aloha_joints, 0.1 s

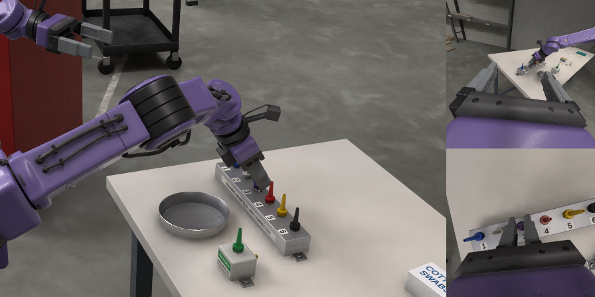R joints 116 1 50 71 80 62 58, 661 -5 62, 53 -5 -85, -9 -100 1, 19. L joints 112 124 78 129 -19 -47 131, 427 358 241, 74 -67 -10, -67 -74 0, 94. Torso joints 652. Camera -23 -1131 819, 41 78 -47, 90 -43 8
[1.961, 2.160, 1.365, 2.260, -0.335, -0.818, 2.283, 1.00, 2.017, 0.015, 0.875, 1.238, 1.392, 1.085, 1.008, 0.20, 0.652]

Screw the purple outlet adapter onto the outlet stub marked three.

[1.961, 2.161, 1.366, 2.261, -0.335, -0.817, 2.284, 1.00, 1.977, -0.160, 0.818, 1.013, 1.418, 1.348, 1.205, 0.00, 0.652]
